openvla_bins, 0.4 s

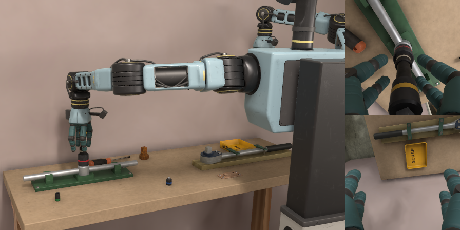R 376 -197 1794, -3 97 22, -93 5 -36, 112, tips 19 -66 131, 19 66 131, -19 66 131, -19 -66 131. L -313 104 1463, -3 97 22, -5 22 -97, 40, tips 19 28 131, 19 -28 131, -19 -28 131, -19 28 131. Base. Camera 568, 3 -97 -23

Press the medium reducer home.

129 128 128 128 128 128 255 128 128 128 128 128 128 128 128 128 128 128 128 126 142 130 128 128 128 90 128 128 128 128 128 128 128 128 128 128 128 128 128 128 128
